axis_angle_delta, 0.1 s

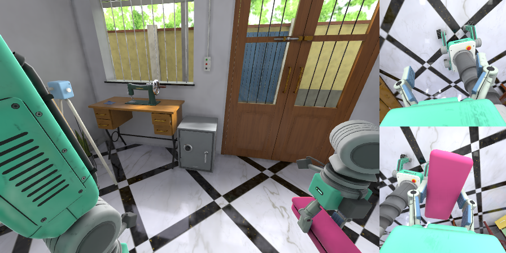R 369 -304 896, 0 0 -100, -1 -100 0, 59. L 270 141 833, 0 0 -100, 0 -100 0, 116. Base. Head 0 24. Camera 135 -3 1256, 91 0 -41, 0 -100 0

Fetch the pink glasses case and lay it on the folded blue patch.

right position: 0.0 0.0 0.0; gripper: 5.3
left position: 0.0 0.0 0.0
base: 4.2 0.0 0.0
